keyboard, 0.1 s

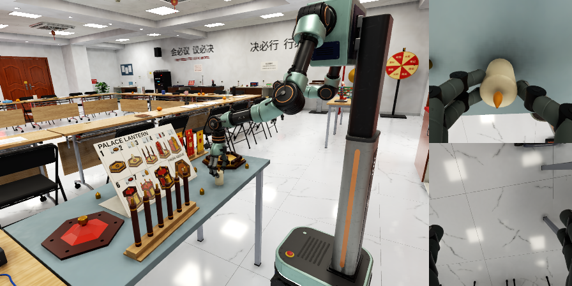R 437 326 1666, 0 100 0, -64 0 -77, 126, tips 0 -75 146, 12 74 147, -12 74 147. L 7 439 1028, -1 100 -2, 64 2 77, 31, tips 0 24 145, 12 -24 146, -12 -24 146. Base. Camera 1249, -1 28 96, 100 3 0

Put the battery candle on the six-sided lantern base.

L> a1 r6 w10 x15 index 0 2 -1 middle 0 2 -1
